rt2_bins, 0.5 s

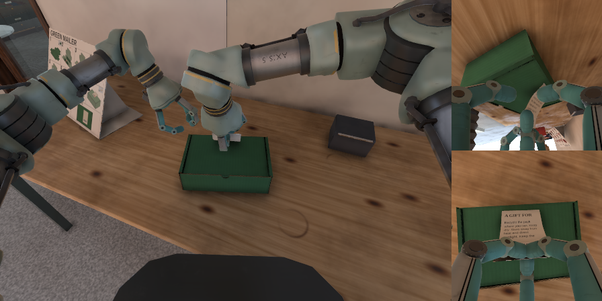R 544 14 148, 43 -12 -89, -53 -83 -15, 0, tips 0 -7 132, 5 2 132, -8 5 132. L 596 126 134, -9 -49 -86, 100 -3 -9, 30, tips 0 23 133, 20 -11 133, -20 -11 132. Base. Head 2 45. Camera 108 4 522, 71 2 -71, 3 -100 0

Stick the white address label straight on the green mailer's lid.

0 110 128 98 136 126 123 255 128 128 128 128 128 128 128 128 128 128 64 107 128 128 128 201 128 128 128 128 128 128 128 128 128 128 128 128 128 128
